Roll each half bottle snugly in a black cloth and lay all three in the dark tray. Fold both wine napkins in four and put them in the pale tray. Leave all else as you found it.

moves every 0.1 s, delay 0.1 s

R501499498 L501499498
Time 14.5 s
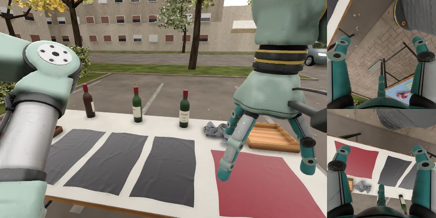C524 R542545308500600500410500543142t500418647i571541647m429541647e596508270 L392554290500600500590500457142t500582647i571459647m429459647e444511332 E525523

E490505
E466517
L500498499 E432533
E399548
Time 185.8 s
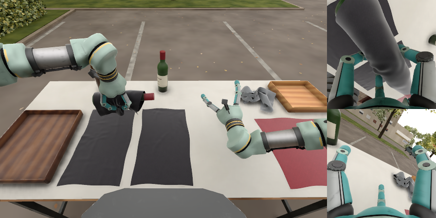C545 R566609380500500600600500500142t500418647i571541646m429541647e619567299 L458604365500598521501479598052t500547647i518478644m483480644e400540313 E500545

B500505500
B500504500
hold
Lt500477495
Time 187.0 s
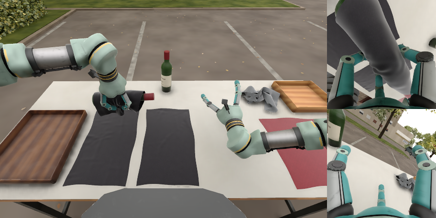C545 R566609380500500600600500500142t500418647i571541646m429541647e618567299 L458604365500598521501479598052t500547647i518478644m483480644e400540313 E500545

B500510500
B500510500
B501510500
B501510500
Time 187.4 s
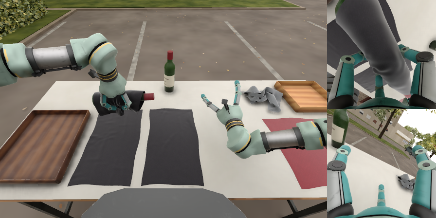C545 R566609380500500600600500500142t500418647i571541646m429541647e618567299 L458604365500598521501479598052t500547647i518478644m483480644e400540313 E500545

B500510500
B500510500
B500509500
B500508500
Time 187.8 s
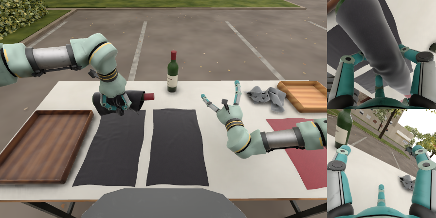C545 R566609380500500600600500500142t500418647i571541646m429541647e619567299 L458604365500598521501479598052t500547647i518478644m483480644e400540313 E500545

B500507500
B500505500
B500504500
hold
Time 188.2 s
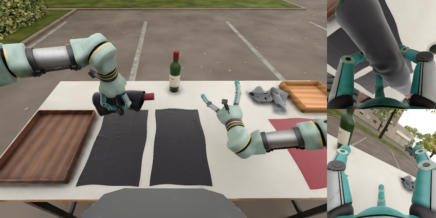C545 R566609380500500600600500500142t500418647i571541646m429541647e619567299 L458604365500598521501479598052t500547647i518478644m483480644e400540313 E500545

hold
hold
hold
hold
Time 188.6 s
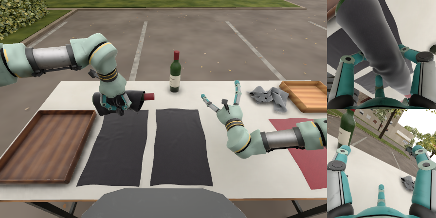C545 R566609380500500600600500500142t500418647i571541646m429541647e618567299 L458604365500598521501479598052t500547647i518478644m483480644e400540313 E500545

hold
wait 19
L495496498
L489496499
L481496499501500500500
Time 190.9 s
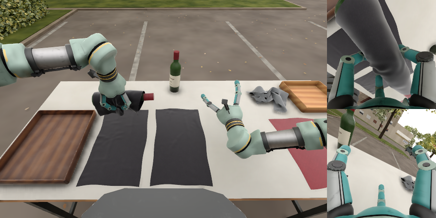C545 R566609380500500600600500500142t500418647i571541646m429541647e618567299 L456604365500598521501479598052t500547647i518478644m483480644e398540312 E500545

L475496499
L468496500502500500500
L463496500
L460496501
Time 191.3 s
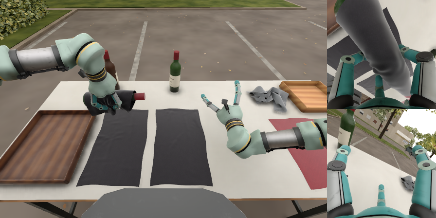C545 R566609380500500600600500500142t500418647i571541646m429541647e618567299 L446603365500597522502478597052t500547647i518478644m483480644e391540307 E500545

L459496500502499500500
L459496501i494516496m507514496
L460496501
L461496501502500501500
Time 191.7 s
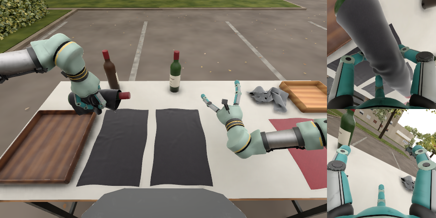C545 R566609380500500600600500500142t500418647i571541646m429541647e619567299 L431603366500597524501476597052t500547647i518478644m483480644e383541300 E500545

L461496501
L460497501
L459497501502500500500
L457499502
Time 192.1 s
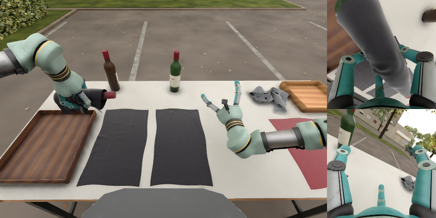C545 R566609380500500600600500500142t500418647i571541646m429541647e619567299 L416603368500597525501475597052t500547647i518478644m483480644e377542294 E500545

L455501502502500500500
L453504502
L453506503502499501500
L454508503
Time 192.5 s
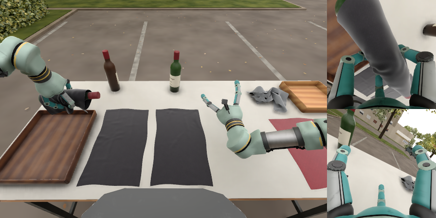C545 R566609380500500600600500500142t500418647i571541646m429541647e619567299 L399606369500596526501474596052t500547647i518478644m483479644e372545288 E500545

L457510503502499500500
L462512502502500500500
L468513501
L476515500502500501500
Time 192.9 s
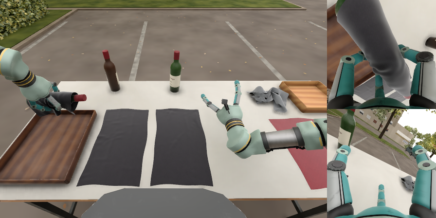C545 R566609380500500600600500500142t500418647i571541646m429541647e619567299 L385612371500596528500472596051t500547647i518478644m483479644e370549285 E500545

L482516499
L490519499
L495521499
L499519499
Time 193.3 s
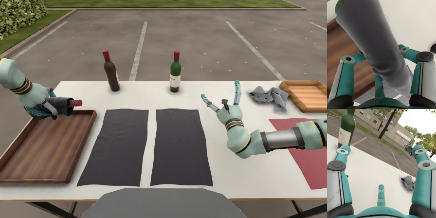C545 R566609380500500600600500500142t500418647i571541646m429541647e619567299 L379620371500596529500471596051t500547647i518478644m483480644e370553284 E500545

L500514498
L501506498501500500500t500477495
Li493516495
hold
